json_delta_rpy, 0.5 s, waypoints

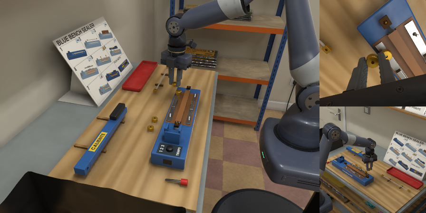R 527 -91 970, -1 1 -100, -94 34 1, 21. Base. Camera 381 759 1408, 20 -82 -54, -97 -25 2

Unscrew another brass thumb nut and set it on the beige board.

{"arm": {"position": {"x": 42.5, "y": -8.2, "z": -45.4}, "rotation": {"roll": -0.2, "pitch": -0.2, "yaw": -61.1}, "grip": 0.11}, "base": {"forward": 0.3, "left": -0.3, "turn_left": 0.1}}
